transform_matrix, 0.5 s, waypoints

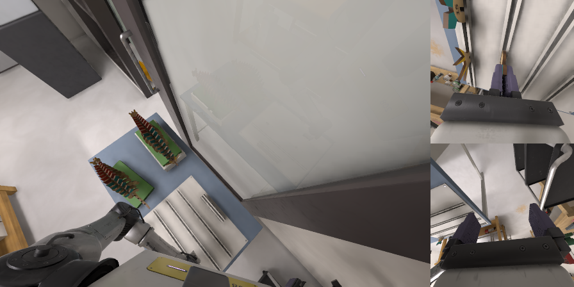R -23 -370 244, -30 7 -95, -62 -77 14, 94. L -67 77 68, -17 10 -98, 82 -54 -20, 6. Camera 215 13 981, 36 9 -93, 24 -97 0
right matrix: 0.720 -0.624 -0.304 -0.023 -0.636 -0.769 0.072 -0.370 -0.279 0.141 -0.950 0.244; gripper: 0.094
left matrix: 0.551 0.818 -0.166 -0.067 0.835 -0.541 0.105 0.077 -0.004 -0.196 -0.981 0.068; gripper: 0.006

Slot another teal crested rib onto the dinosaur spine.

left matrix: 0.406 0.902 -0.147 -0.039 0.913 -0.396 0.095 0.105 0.027 -0.173 -0.985 0.133; gripper: 0.000
